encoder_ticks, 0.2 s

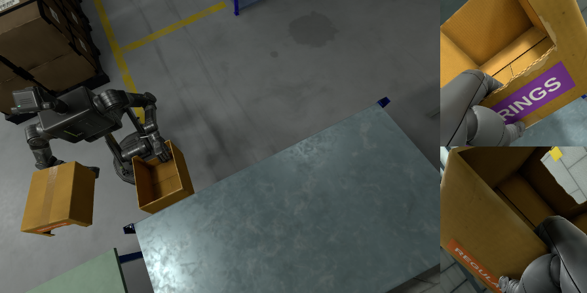R joints 4 37 -53 109 -136 -97 -73, 265 -213 948, -20 7 98, 90 -38 21, 0, tips 15 27 123, 20 43 123, 5 40 121, -12 47 121, -28 88 110. L joints -18 23 19 139 28 -50 0, 398 315 815, 50 2 -87, -86 11 -49, 0, tips 15 -39 124, 25 -53 124, 4 -54 124, -12 -55 119, -28 -81 109. Torso joints 217. Base. Camera 972 597 2123, -35 5 -94, 43 90 -12
2092,2472,1449,3292,502,946,1216,0,15,27,123,20,43,123,5,40,121,-12,47,121,-28,88,110,1842,2310,2268,3634,2370,1474,2042,0,15,-39,124,25,-53,124,4,-54,124,-12,-55,119,-28,-81,109,217,0,0,2048

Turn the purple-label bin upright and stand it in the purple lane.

2094,2472,1449,3291,499,945,1217,0,14,49,115,19,29,116,6,31,114,-12,47,121,-28,88,110,1839,2308,2268,3635,2370,1483,2040,0,18,-68,110,20,-36,115,4,-48,121,-11,-48,117,-28,-80,109,217,0,0,2048
